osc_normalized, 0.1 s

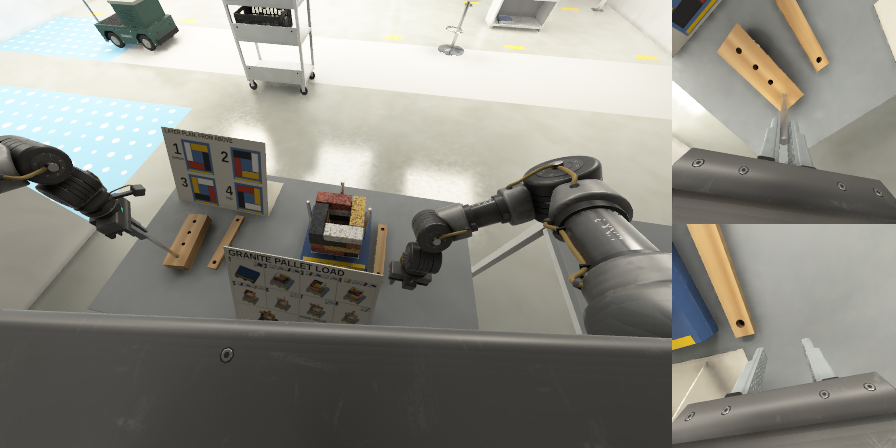R 342 -200 78, 0 0 -100, -15 -99 0, 50. L 418 595 214, 0 0 -100, -87 -49 0, 11. Base. Camera 119 3 800, 52 2 -86, 4 -100 0

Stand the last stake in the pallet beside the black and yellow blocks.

[0.000, 0.000, 0.000, 0.000, 0.000, 0.000, 0.09, -0.010, -0.023, 0.087, 0.000, 0.001, -0.027, 1.00, 0.000, 0.000, 0.000]
